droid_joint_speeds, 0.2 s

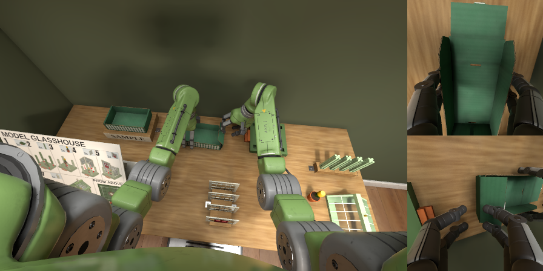R joints -8 11 28 66 156 125 60, 551 -44 850, 2 34 -94, 2 94 34, 28, tips 18 -22 147, 18 22 146, -18 22 147, -18 -22 147. L joints -8 2 40 57 42 -123 -129, 530 133 808, 0 0 -100, 100 1 0, 114, tips 19 66 149, 18 -65 150, -18 -67 150, -18 65 150. Torso joints 732. Base. Head 8 60. Camera 100 9 1561, 49 7 -87, 14 -99 0

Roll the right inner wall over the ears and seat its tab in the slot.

[-0.28, -0.21, -0.02, 0.37, 0.03, -0.45, 0.54, 0.77, 0.000, 0.000, 0.000, 0.000, 0.000, 0.000, 0.000, 0.000, 0.000, 0.000, 0.000, 0.000, 0.00, -0.01, 0.01, 0.01, 0.00, -0.01, 0.00, 0.00, 0.000, 0.003, -0.006, 0.000, -0.030, -0.014, 0.000, -0.041, -0.018, 0.000, 0.052, -0.025, 0.000, 0.000, 0.000, 0.00, 0.00, 0.00]
